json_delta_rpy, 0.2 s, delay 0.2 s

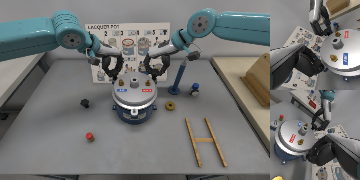R 555 -84 944, 0 0 -100, 38 93 0, 26, tips 16 27 124, 22 69 125, 4 68 125. L 556 84 944, 0 0 -100, -75 66 0, 27, tips 17 -25 124, 21 -67 125, 3 -67 125. Base. Head 0 50. Camera 177 0 1279, 64 0 -77, 0 -100 0

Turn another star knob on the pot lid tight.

{"right": {"position": {"x": 0.6, "y": -0.3, "z": -1.0}, "rotation": {"roll": 0.1, "pitch": -0.4, "yaw": -16.1}, "grip": 0.12}, "left": {"position": {"x": -0.4, "y": 0.4, "z": -0.1}, "rotation": {"roll": -0.1, "pitch": 0.4, "yaw": -16.4}, "grip": 0.12}}
